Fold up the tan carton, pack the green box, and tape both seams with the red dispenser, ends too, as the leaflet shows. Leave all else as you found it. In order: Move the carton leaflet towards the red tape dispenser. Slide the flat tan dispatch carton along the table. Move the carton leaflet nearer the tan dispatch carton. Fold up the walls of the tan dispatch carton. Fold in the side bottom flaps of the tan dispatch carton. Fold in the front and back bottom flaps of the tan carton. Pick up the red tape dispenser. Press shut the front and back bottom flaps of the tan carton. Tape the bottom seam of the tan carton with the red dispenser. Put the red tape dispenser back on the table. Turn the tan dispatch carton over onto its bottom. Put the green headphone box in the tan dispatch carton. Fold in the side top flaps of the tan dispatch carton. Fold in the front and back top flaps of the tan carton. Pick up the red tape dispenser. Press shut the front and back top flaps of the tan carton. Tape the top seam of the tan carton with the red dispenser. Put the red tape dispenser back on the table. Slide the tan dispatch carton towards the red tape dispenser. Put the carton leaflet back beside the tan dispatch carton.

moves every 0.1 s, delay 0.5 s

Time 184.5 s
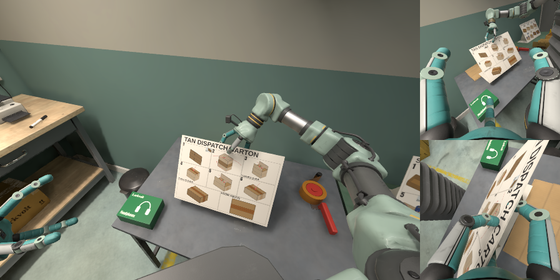C540 R520615368442576473527550582047t500511632i534524647m466524647e597579328 L414594298581508558558473423142t500582647i571459647m429459647e390621205 E482540

B506522468
B509530456
B511538445
B514544436
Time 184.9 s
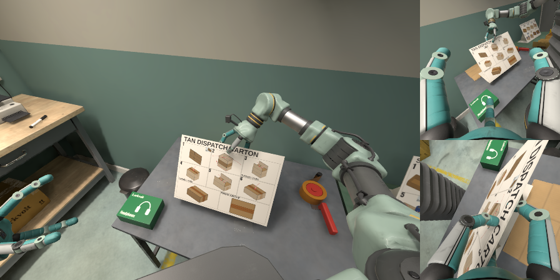C540 R520615368441576473527550582046t500510632i534524647m466524647e597579327 L414594298581509558558472423142t500582647i571459647m429459647e390621205 E482540

B516549428
B517553422
B518555419
B518555418
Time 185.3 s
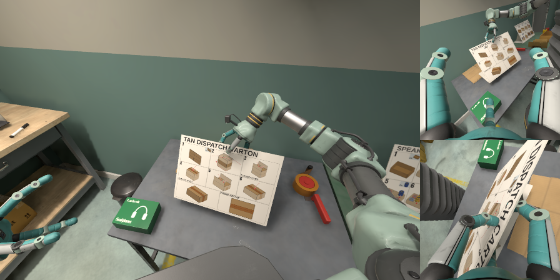C540 R519615368441576473527550582046t500510632i534523647m466524647e595579330 L413594298581509558558473423142t500582647i571459647m429459647e391621203 E482540

B518554420
B517552423
B515548429
B513542437
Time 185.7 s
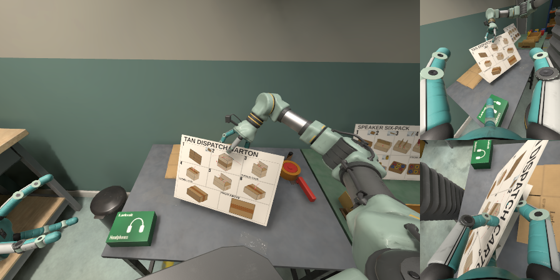C540 R520615368441576473527550582047t500510632i534524647m466524647e596579331 L414594298581509558558472423142t500582647i571459647m429459647e393621203 E482540

B511536447
B509528459
B505520471
B502510485
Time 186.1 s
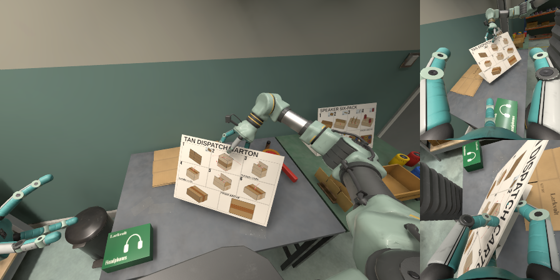C540 R520615368441576473527550582047t500511632i534524647m466524647e597579331 L414594298581508558558472423142t500582647i571459647m429459647e393621203 E482540

hold
R503498498
hold
hold
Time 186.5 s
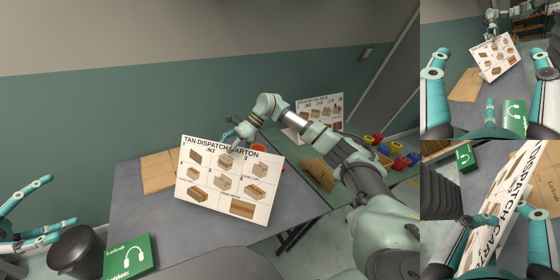C540 R521615368442576473527550582046t500510632i534523647m466524647e598579328 L414595298581508558558472423142t500582647i571459647m429459647e392621204 E482540

hold
hold
hold
hold
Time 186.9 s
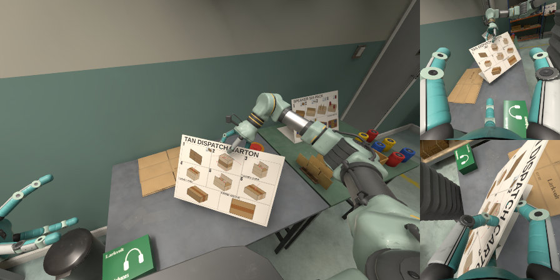C540 R521615368441576473527550582046t500510632i534524647m466524647e597579327 L414594298581509558558473423142t500582647i571459647m429459647e390621205 E482540

hold
hold
hold
R503498499500501500500
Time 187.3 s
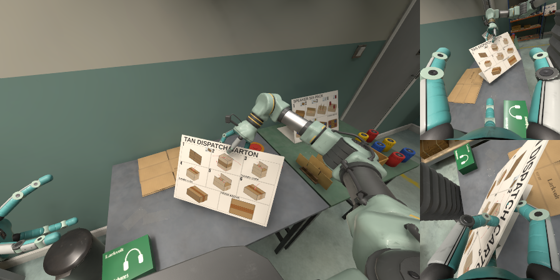C540 R520615368441576473527550582047t500511632i534524647m466524647e597579327 L414594298581508558558472423142t500582647i571459647m429459647e390621205 E482540

R520499499500507500500
R540499499500515500500
R557499498499521500500
R563498496499523500500
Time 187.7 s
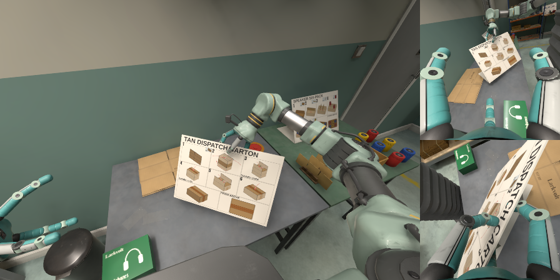C540 R520615368441576473527550582046t500510632i534523647m466524647e597579327 L414594298581509558558472423142t500582647i571459647m429459647e390621205 E482540

R565498495499523500500
R564498495500522500500
R563498495500522500500
R562498495500523500500
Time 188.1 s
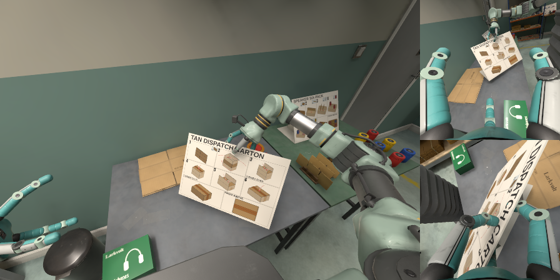C540 R528615368439576479536550579046t500510632i534523647m466524648e602580324 L414594298581508558558472423142t500582647i571459647m429459647e390621205 E482540

R562498494500523500500
R562498494500523500500
R562497493500523500500
R560499493500523500500
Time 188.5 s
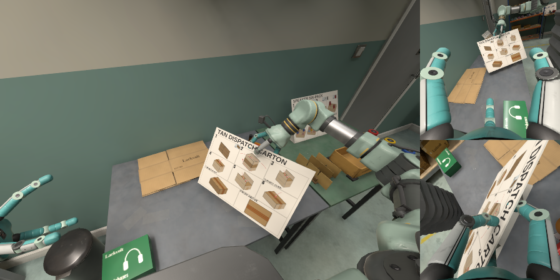C540 R550615368436576496556550566046t500510632i534524647m466524648e619577310 L414594298581509558558473423142t500582647i571459647m429459647e389621205 E482540

R547507494500518500500
R532517496500512500500
R515527497500506500500
R506531498
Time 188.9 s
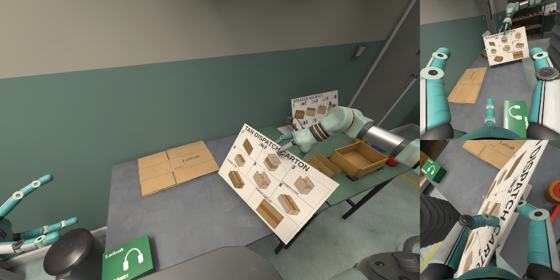C540 R572615367437576514572550548047t500511632i534524647m466524648e633567294 L414594298581509558558472423142t500582647i571459647m429459647e389621206 E482540

R501527498
R500519498
R499509498
hold
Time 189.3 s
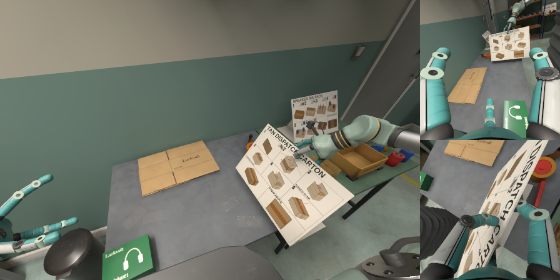C540 R587619366441576527580550533046t500510632i534523647m466524648e638553285 L413594298581509558558473423142t500582647i571459647m429459647e389621206 E482540

Ri500493499m500493498
R499502498499500501500i500490498m500490497
Ri500486497m499487497
Ri498485497m501486497
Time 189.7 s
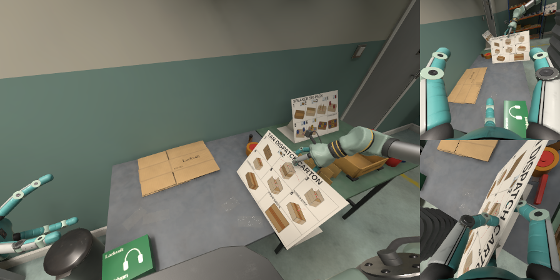C540 R588628366442576528581550532046t500510632i534523647m466524648e638557286 L413594298581509558558472423142t500582647i571459647m429459647e389621206 E482540

Rt500496505i496484498m504484498
Rt500480514i494483498m506483498
Rt500485509i494483498m505483499
R499499498t500490502i495486498m505485499
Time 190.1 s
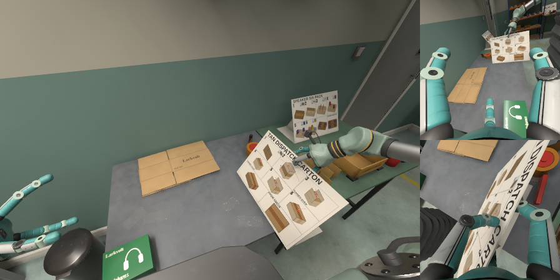C540 R588628367442576528581550532048t500511631i534525646m465525646e638557286 L414594298581508558558472423142t500582647i571459647m429459647e390621206 E482540

Rt500490502i499497501m501496501
Rt500490502i503508503m498506503
Rt500490501i507518503m495517502
R499499498t500483503i505515501m493518501
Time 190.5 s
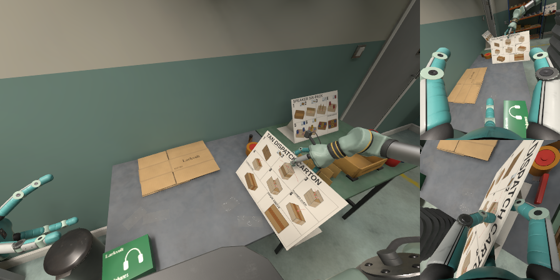C540 R588629366442576527581550531033t500499641i532514646m467515646e638557286 L413594298581509558558472423142t500582647i571459647m429459647e389621206 E482540

Rt500480504i502506499m496511499
Rt500479504i500498499m499500499
R500499499t500481501m502495499
Rt500483500m502494500
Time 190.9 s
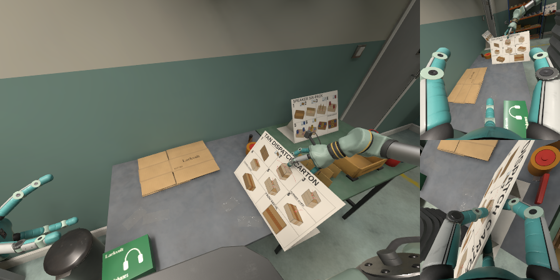C540 R588629366441576527580551531039t500486644i531512647m468512647e638557286 L413594298581509558558473423142t500582647i571459647m429459647e389621206 E482540

Rt500485499m502496500
hold
hold
hold
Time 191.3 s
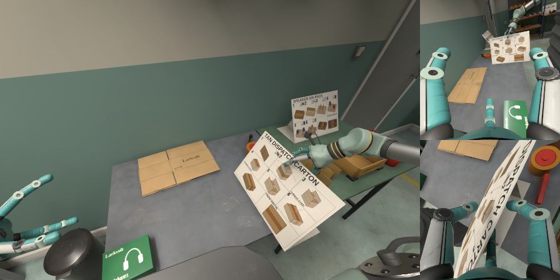C540 R588629366441576527580551531065t500464648i535521647m464525647e638558286 L413594298581509558558472423142t500582647i571459647m429459647e389621206 E482540

hold
R499498499
hold
hold
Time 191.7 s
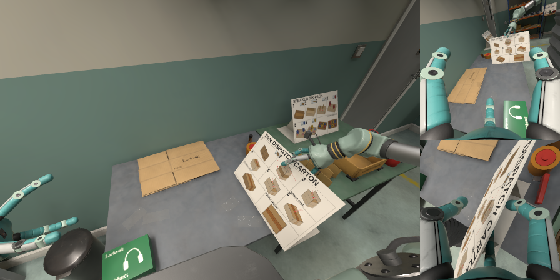C540 R588629366441576527580551531073t500447647i535520647m466520647e638558286 L413594298581509558558472423142t500582647i571459647m429459647e389621206 E482540

hold
R505500500
R512500501
R522489497
R529474491
R534461485
R533459484
R523470487
hold
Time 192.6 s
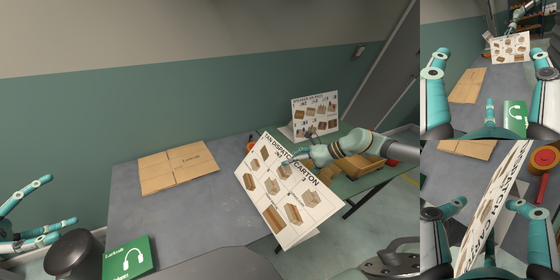C540 R590630367441576527580551531073t500446647i535520647m466520647e638558286 L413594298581509558558472423142t500582647i571459647m429459647e389621206 E482540

hold
hold
hold
Lt500499499i499501499m501501499
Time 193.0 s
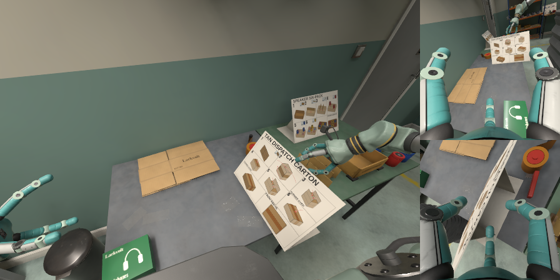C540 R600620363441576527580551531073t500446647i535520647m466520647e639547282 L413594298581509558558473423142t500582647i571459647m429459647e389621206 E482540

Lt500493502i492505503m508505503
Lt500477507i484509505m516509505
Lt500477506i484509504m516509504
Lt500476504i485508503m515508503
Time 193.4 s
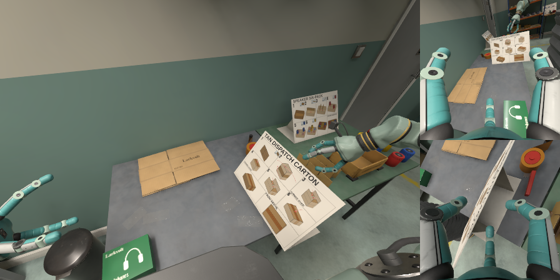C540 R603616362441576527580551531073t500446647i535520647m466520647e639543281 L413594298581509558558472423142t500582647i571459647m429459647e389621206 E482540

Lt500473501i490506501m510506501
Lt500473499i491505500m509505500
Lt500472496i493504500m507504500
Lt500471491i494504499m506504499
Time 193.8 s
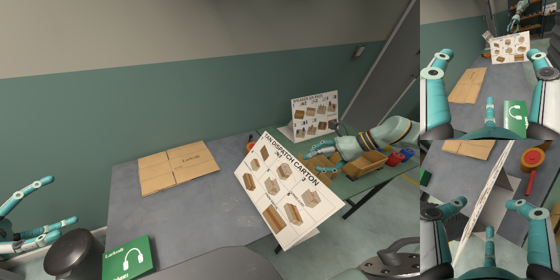C540 R603616362441576527580551531073t500446647i535520647m466520647e639543281 L413594298581509558558473423133t500574649i565463649m435463649e389621206 E482540

Lt500472489i494503499m506503499
Lt500474486i495503498m505503498
Lt500477484i495503498m505503498
Lt500480485i495503498m505503498
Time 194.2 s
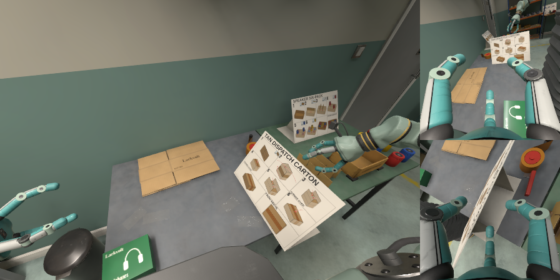C540 R603616362441576527580551531073t500446647i535520647m466520647e639543281 L413594298581509558558472423086t500540653i549472651m451472651e389621206 E482540

Lt500484488i495503498m505503498
Lt500487489i496503498m504503498
L499498498t500491489
L499498497t500495493
